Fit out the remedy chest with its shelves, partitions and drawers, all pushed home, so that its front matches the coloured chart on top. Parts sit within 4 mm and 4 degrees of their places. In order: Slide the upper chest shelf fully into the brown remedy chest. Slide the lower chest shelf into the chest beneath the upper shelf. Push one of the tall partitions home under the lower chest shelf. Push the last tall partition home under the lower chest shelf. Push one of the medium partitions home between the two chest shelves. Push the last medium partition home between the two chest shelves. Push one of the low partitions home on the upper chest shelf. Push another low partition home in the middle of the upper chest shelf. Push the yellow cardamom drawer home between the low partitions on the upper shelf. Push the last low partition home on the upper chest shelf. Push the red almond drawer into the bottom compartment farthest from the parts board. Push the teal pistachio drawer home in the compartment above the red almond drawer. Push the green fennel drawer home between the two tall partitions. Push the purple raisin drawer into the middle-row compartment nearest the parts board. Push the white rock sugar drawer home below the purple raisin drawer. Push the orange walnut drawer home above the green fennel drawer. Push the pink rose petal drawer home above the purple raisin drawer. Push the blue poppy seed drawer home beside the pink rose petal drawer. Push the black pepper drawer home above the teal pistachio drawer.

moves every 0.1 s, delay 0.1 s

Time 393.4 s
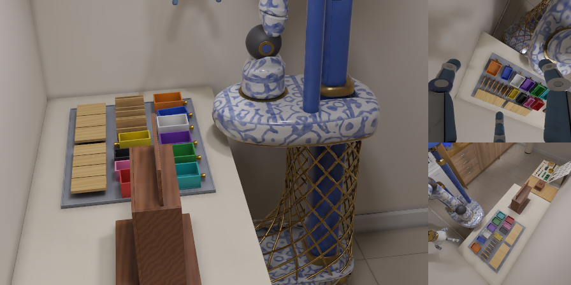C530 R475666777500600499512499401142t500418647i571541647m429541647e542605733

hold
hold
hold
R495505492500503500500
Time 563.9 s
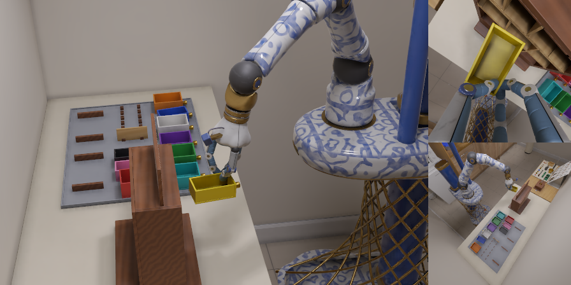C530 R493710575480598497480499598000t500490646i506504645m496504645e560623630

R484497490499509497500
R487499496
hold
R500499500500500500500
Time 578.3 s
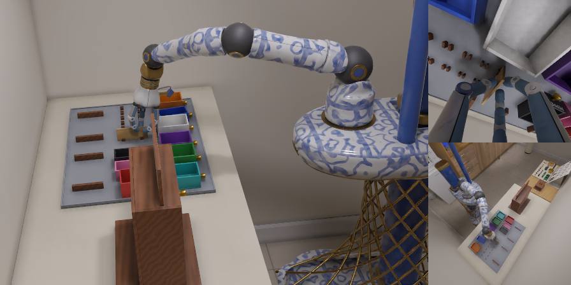C530 R427753714475597497514501401012t500487647i512507647m487508646e506665673

R500500499t500501499i499499499m504498500
Rt500500499m505497500
Rm505497500
Rm505496500
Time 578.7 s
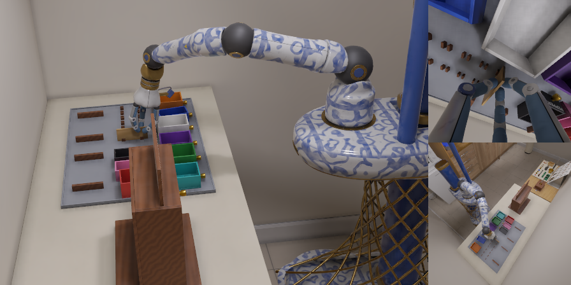C530 R427754714475597497514501401008t500487647i510506647m491506647e506665673

Ri499499499m502498498
Rt500510495i489494494m511493492
Rt500518490i479488486m520487483
R500498500t500523486i475485481m524484479
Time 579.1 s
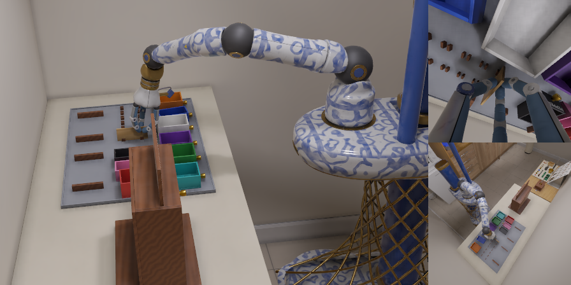C530 R427754714475597497514501401003t500488646i508505645m495504646e506665673

R501489499m523485480
R502478496i478487482m523485481
R508472488m523485480
R514471479
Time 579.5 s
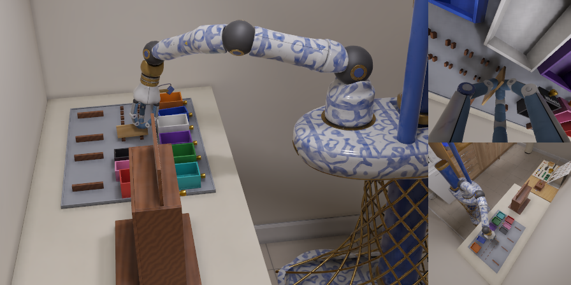C530 R428747712474597497514501401000t500489646i506504644m495504645e508659670

R520476469
R524483460
R528486454
R531485449499500499500
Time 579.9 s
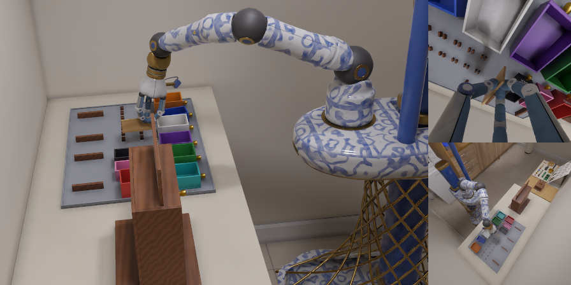C530 R435739700474597497514501401000t500489646i506504644m495504645e514649659

R533485447
R534486448
R533486448
R533485447
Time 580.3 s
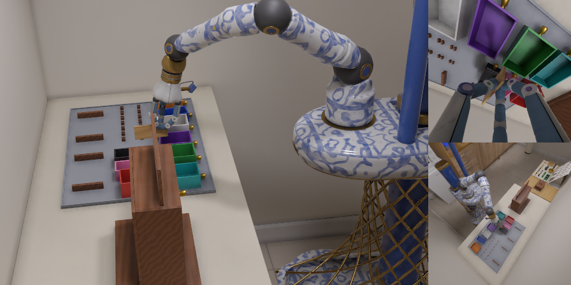C530 R450731674474596496514500401000t500489646i506504644m495504645e533634640

R533485447
R533486447500501499500
R532486448
R532485448
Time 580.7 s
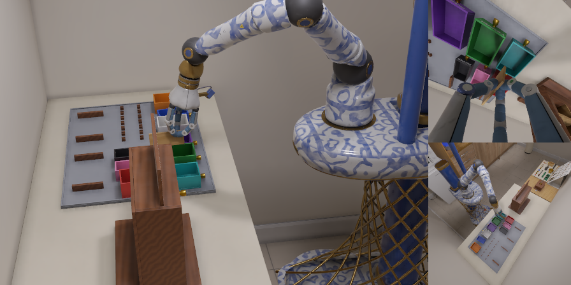C530 R464725650474596496513500401000t500489646i506504644m495504645e552628630

R533485448
R533486448
R532486448
R532486448
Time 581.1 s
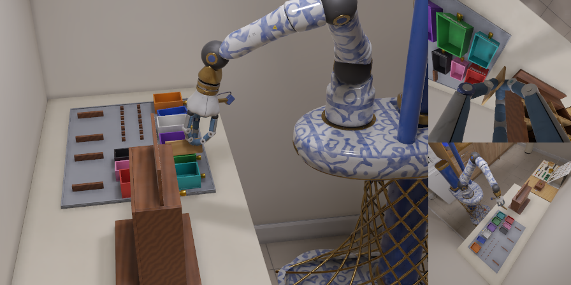C530 R477718626474597496513499401000t500489646i506504644m495504645e570625623

R533486448
R531486450
R527487455
R520489460
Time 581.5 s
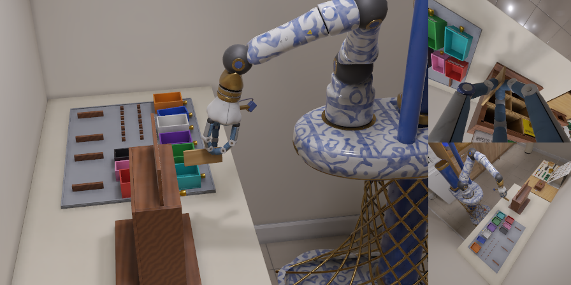C530 R491712603474597496513499401000t500489646i506504644m495504645e585627618

R506492465499501500500
R491494470
R482496481
R480498491
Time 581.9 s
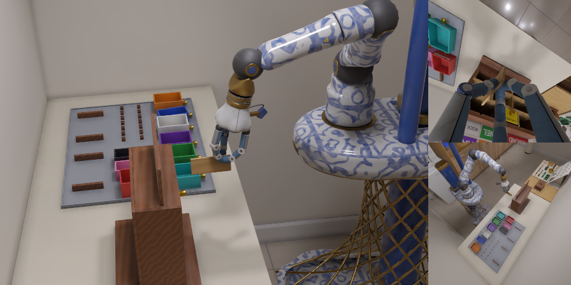C530 R491709589474596496512499401000t500489646i506504644m495504645e583633613

R487499497
hold
hold
hold
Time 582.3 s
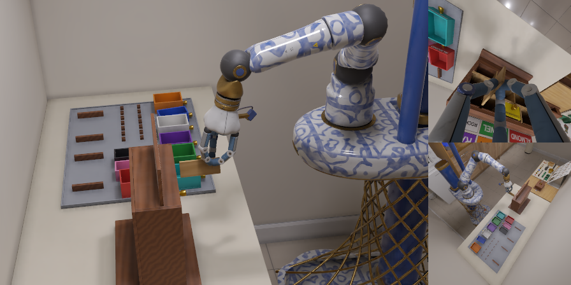C530 R487708587474597495512498401000t500489646i506504644m495504645e580634612

R496500500501499501500
R493500499502499502500
R495500499
hold
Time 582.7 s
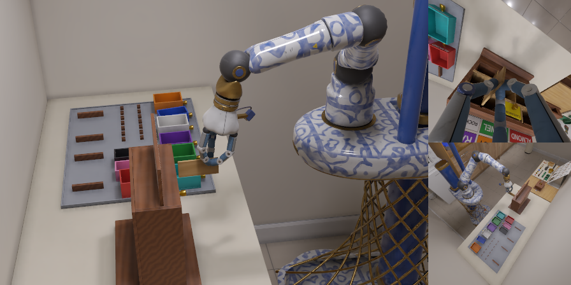C530 R485708587473596497513500401000t500489646i506504644m495504645e579635612

hold
hold
R499500500
R497500500
R496500499
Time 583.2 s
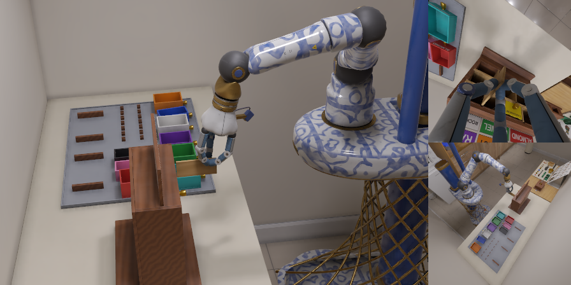C530 R484708587473596497513500401000t500489646i506504644m495504645e578635611

R495499499
R494499499
R494500499
R495500499
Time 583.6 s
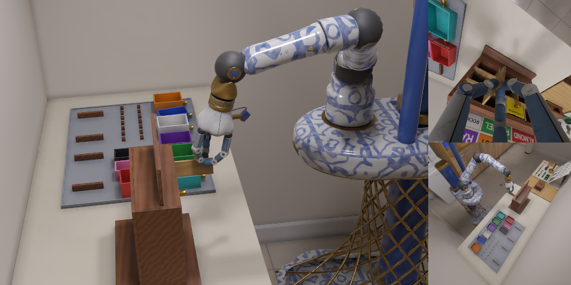C530 R482708587473596497513500401000t500489646i506504644m495504645e577636611

R496499499
hold
R499500501
hold
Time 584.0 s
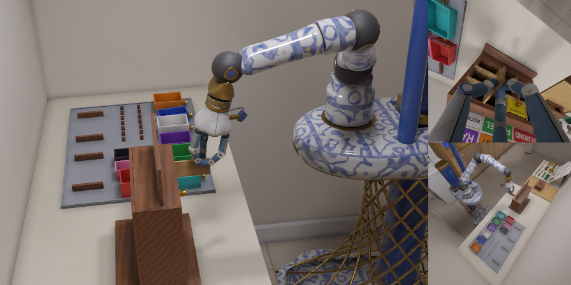C530 R480708586473596497513500401000t500489646i506504644m495504645e575637611

hold
R494500499
R487500498
R484500497
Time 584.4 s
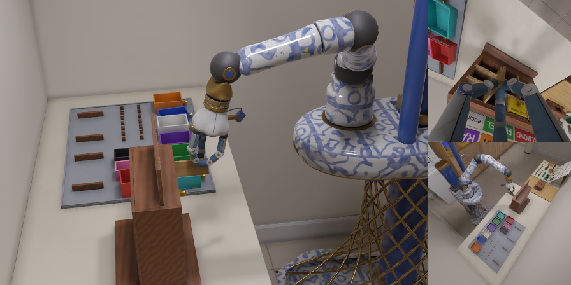C530 R478708586473596497513500401000t500489646i506504644m495504645e572638610

R485500498t500516491i483490487m518488486
R489500499t500505497i494496496m507496496
R493500499t500499500i501500500m499500500
R496500499t500499500i501501500m499500500
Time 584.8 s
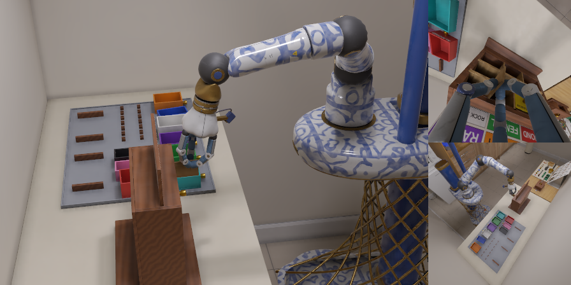C530 R472709585473596497513501401003t500488646i507505645m495505646e567640610

R497500500t500499500i501501500m498501500
Rt500499499i501501499
Rt500495500i505502500m493503500
R500499500t500492500i507503501m489505500
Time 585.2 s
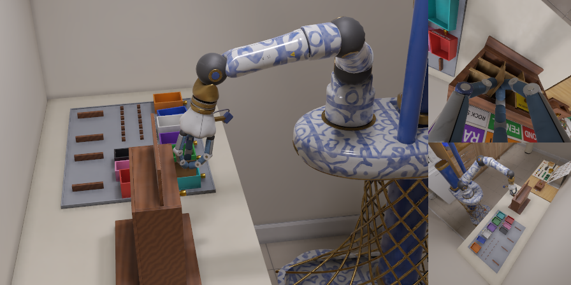C530 R472709585473596497513500401007t500486646i508506644m493506646e567641610

R502500499500500502500t500494501i507503502m489505501
R509504500499500508500t500498501i505503502m494503501
R517507502498500515500t500501500
R524509504496500521500t500501500i502501501
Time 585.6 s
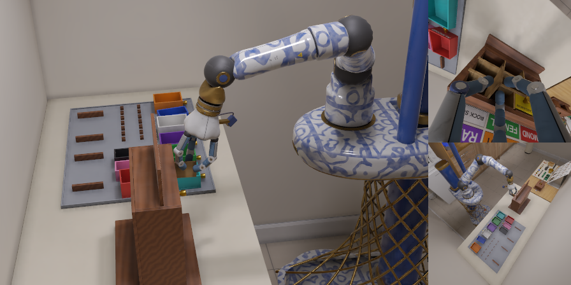C530 R475710585461592495513501401023t500480647i516510646m483511646e577639609

R527511505495500523500m500499500
R526511506496500523500i501500500
R522509506497501520500
R512506509499501513500
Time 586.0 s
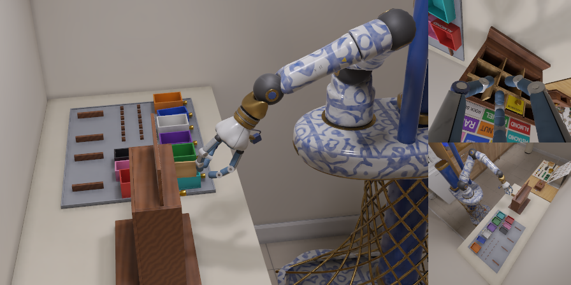C530 R485714587433574491513499401023t500480647i517510647m483510646e600637611

R500503512500500506500
R489501507
R482500501
R478500497e477500496
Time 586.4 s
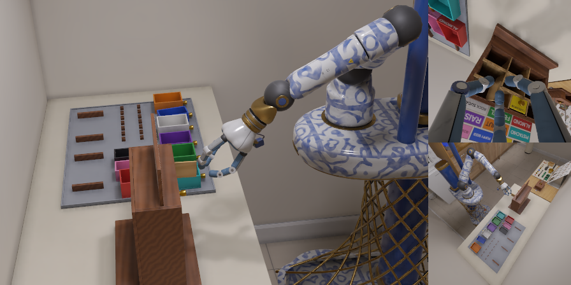C530 R483715590430570491513500401023t500480647i517510647m483510646e600635612

R475500496e475500496
R475500496e477503495
R479500496e481504496
R485499497e487503498
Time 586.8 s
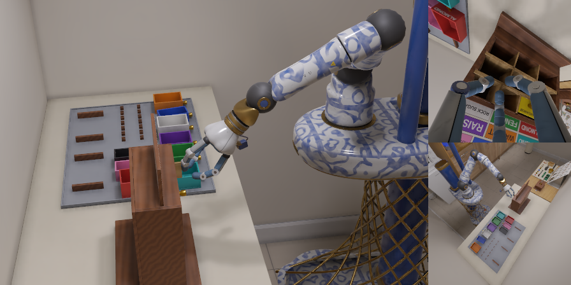C530 R471715589430571491513500401023t500480647i517510647m483510646e588637609

R490499499e492501499
Re496500500
hold
R499500500
Rm498500501
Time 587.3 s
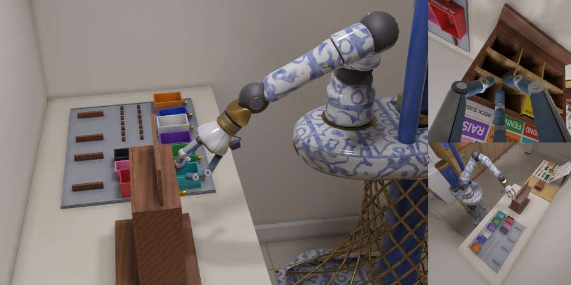C530 R469715588430570491513500401022t500480647i517510647m485510646e586637609

R501500500
R510500502m497501501
R520500505
R526502510m499500500
R523506516500500499500m501500500
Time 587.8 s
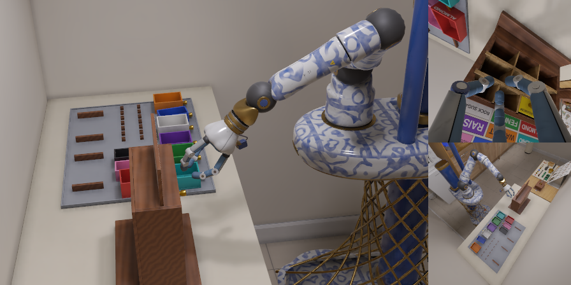C530 R476715590430570491513500401024t500480647i517510647m482510647e591635611

R509511523500500497500
R494517530501499496500m501500500
R479522537501499495500
R470524541501499495500
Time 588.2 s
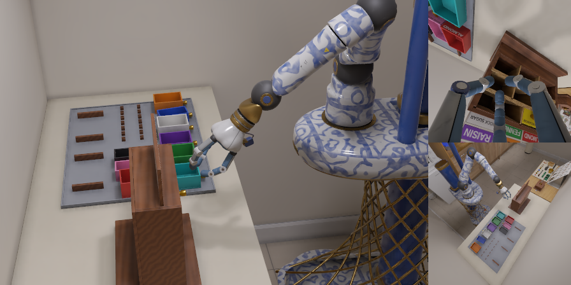C530 R475723603433574491514500401024t500480647i517510647m483510647e578624622

R464524540501499495500
R459523537501498495500
R454524534501498494500
R450524532500499494500
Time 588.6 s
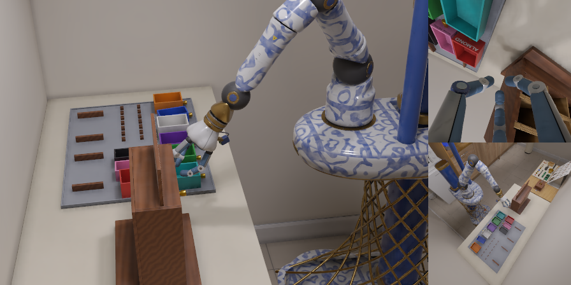C530 R458734620439579491516501401024t500480647i517510647m483510647e548623639

R454522526500499495500
R460519521500499496500
R472516514e473518508
R484514507500500499500e482513507
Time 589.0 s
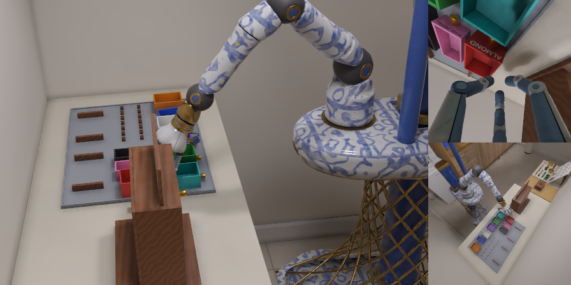C530 R441742630444582491517500401024t500480647i517510647m483510647e532632645

R493509503e490508504
Re496503502
hold
hold
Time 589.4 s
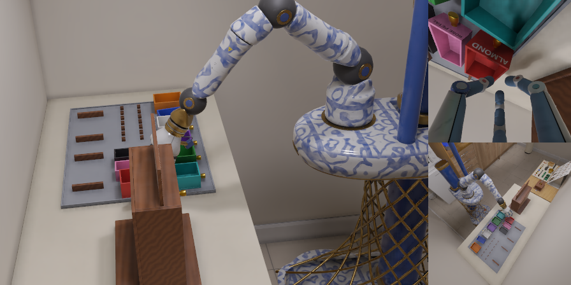C530 R439745631444582491517500401024t500480647i517510647m483510647e530634646

R501505500
R502511500
R502513500500500501500
R501512501t500503500i498499500m503498500
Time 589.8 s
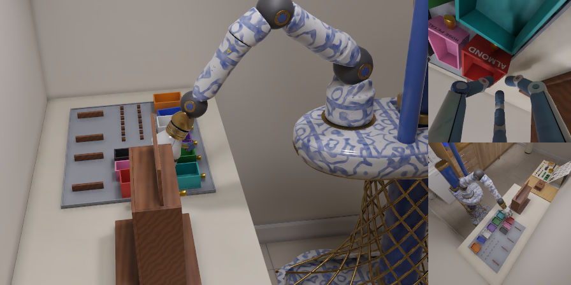C530 R440748631443582491517501401024t500480647i517510647m483510647e528636647

R501510500t500505500i496498500m505497500
R500508500t500505500
R500505500t500505500i496497500m505497500
Rt500505500i496497500m505497500
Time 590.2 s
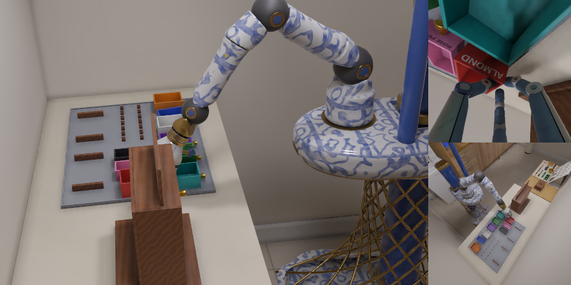C530 R440752631443582491517501401014t500486647i513508647m488507647e525638649

R500501501t500505500i496497500m505497500
Rt500505500i495498500m505497500
Rt500500499i495497500m501499500
Rt500499499i495497499m500499499
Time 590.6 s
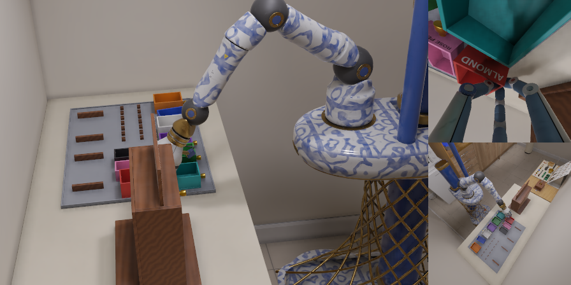C530 R440752631443582491517501401006t500489647i510506647m491506648e525638649

Ri494496499
Rt500507498i494496496m508495496
Rt500516493i485490489m518489489
Rt500524487i477486480m527484480
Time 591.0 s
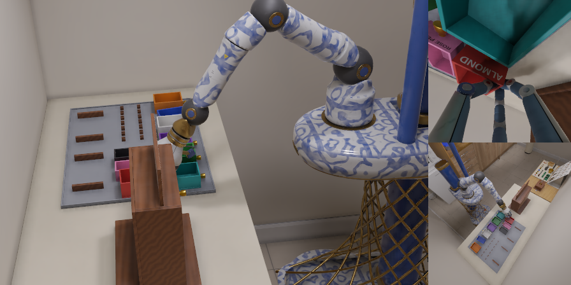C530 R440752631443582491517501401001t500489647i506504646m494504646e525638649

R500498500t500524485i475485478m526484478
R500489500t500523486
R501478499
R505465498t500522486
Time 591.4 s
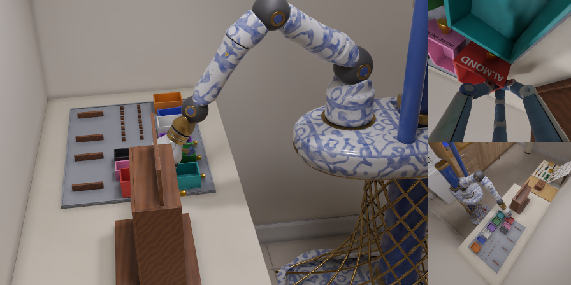C530 R440748631443582491517501401000t500490646i505504646m495504646e528635648

R511459497
R523465493
R536478489
R544492486500501500500
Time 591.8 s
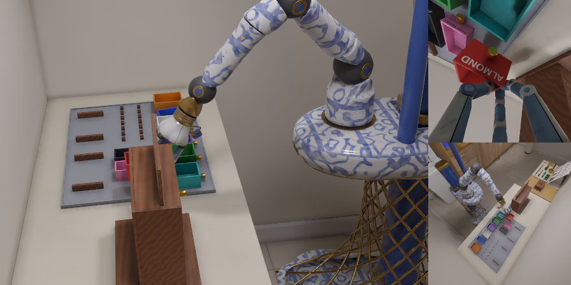C530 R447734628443582490517500401000t500490646i505504646m495504646e539627644

R549504484
R553509479
R554510474e534496478
R553509469501501500500e542502467
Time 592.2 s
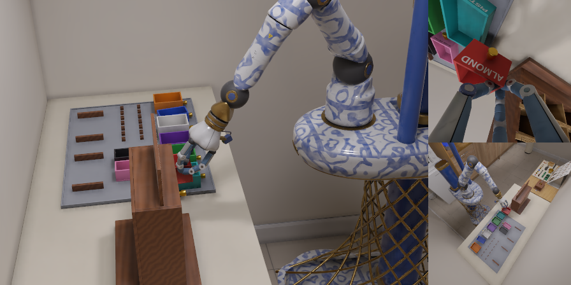C530 R472736617443581490516500401000t500490646i505504646m495504646e555620637

R550509464e549509461
R545508459500501499500
R540506454500501499500
R534503448501501500500
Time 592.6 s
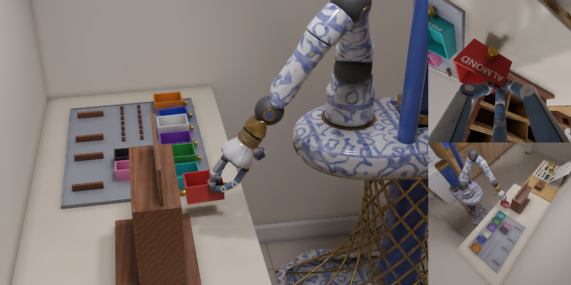C530 R491739599444582492514500401000t500490646i505504646m495504646e580628618

R530499443501501501500
R524497441
R518497442e535547481
R512497441500501501500e518541485
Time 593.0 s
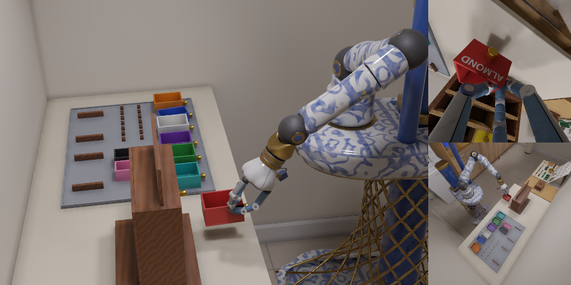C530 R501739576443582493513501401000t500490646i505504646m495504646e603647605

R508496441e504536486
R502496446e493530487
R496496454499500500500
R485497464
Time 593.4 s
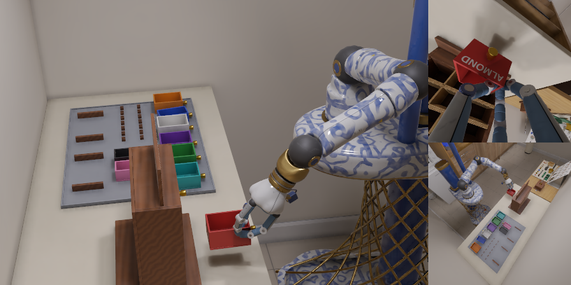C530 R502737549442582494512501401000t500490646i505504646m495504646e604667597

R476498473
R473498483
R477498491
R486498497
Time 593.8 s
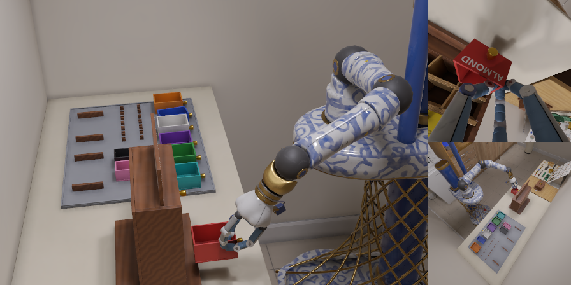C530 R493736540442582494512501401000t500490646i505504646m495504646e592672594

hold
hold
hold
R497500501501500502500
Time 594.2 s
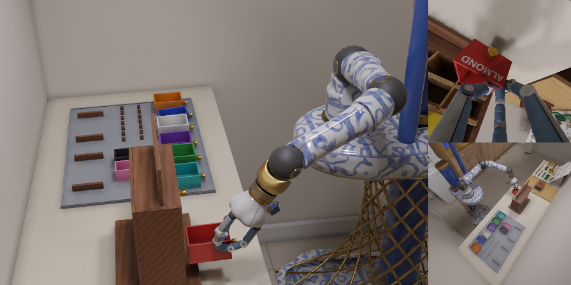C530 R491736540442582493512500401000t500490646i505504646m495504646e591672594

R496500501502500503500
R497500500
R499500500501499501500
hold
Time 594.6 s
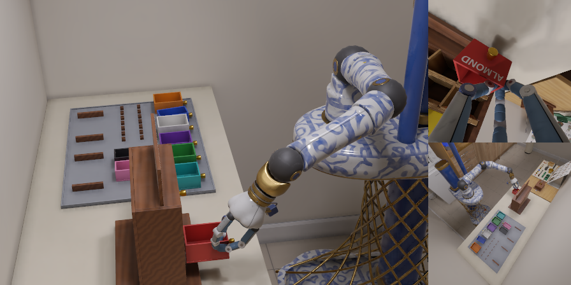C530 R490736540440580495513503401000t500490646i505504646m495504646e591673594

hold
R499500500
R497500500
R495499499
R494499499
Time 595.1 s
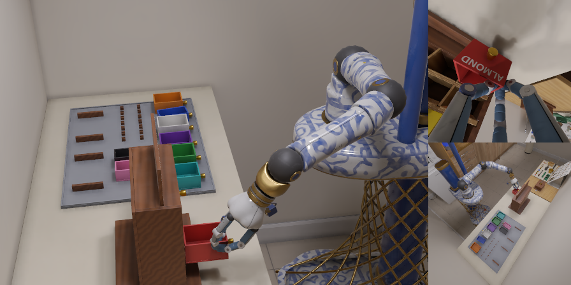C530 R489736540440580495513503401000t500490646i505504646m495504646e589674594

R494500500
R495500499
R496499499
hold
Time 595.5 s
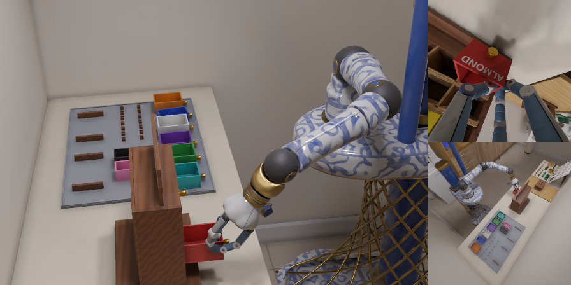C530 R487737540440580495513503401000t500490646i505504646m495504646e587674593

hold
hold
R493500499
R485500498
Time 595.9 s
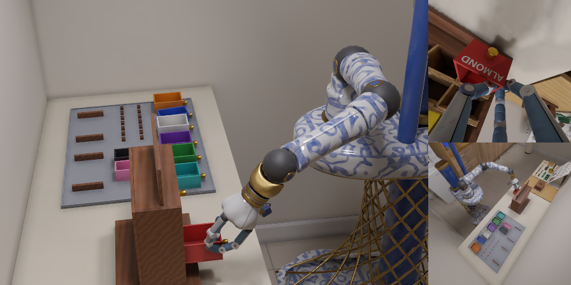C530 R485736540440580495513503401000t500490646i505504646m495504646e586675593

R482500497
R484500497t500517490i481488485m520488485
R489500498t500506497i493496496m507495496
R493499499t500499500i501500500m499500500
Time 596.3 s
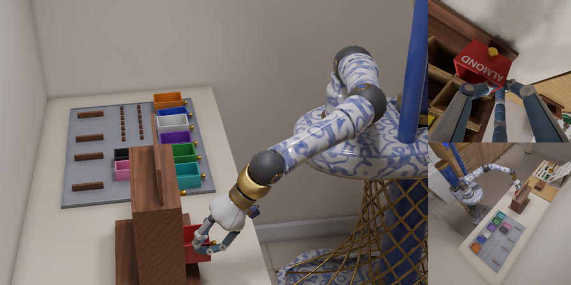C530 R479737539440580495513503401000t500490646i505504646m495504646e579676594

R496499500t500499500i501501500m499500500
R497499500t500499500i501501500m499501500
Rt500499499i501501499m498501499
Rt500495499i505503499m494503499
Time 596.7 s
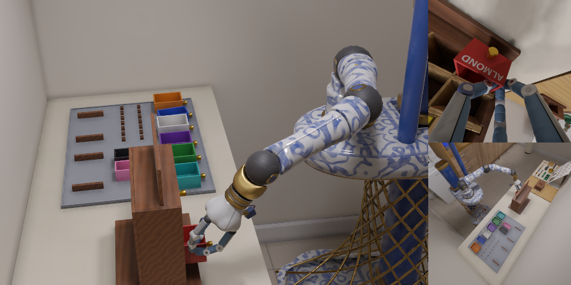C530 R477736539440580495513503401005t500487647i507506646m492506646e577677594

R500500499500501500500t500490499i509504500m491504500
R501499499t500492500
R505493500t500497500i507502501
R511487501500500501500
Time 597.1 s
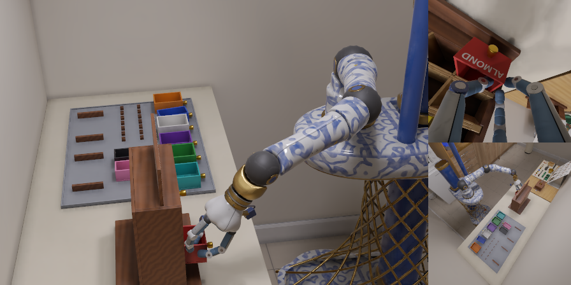C530 R478735538440580495512503401023t500479646i515510646m484510646e577676594

R515488506499500502500
R517494511498500504500m499500500
R520500516497499507500
R522505520496500508500
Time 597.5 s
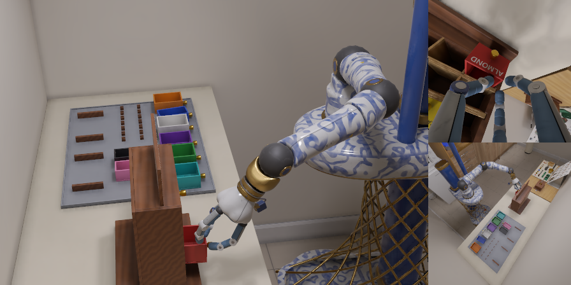C530 R485732542435576492513501401024t500480646i517510647m483510646e592673594

R517511519497500507500
R510516515499500505500
R503518511
R498518507e497502499
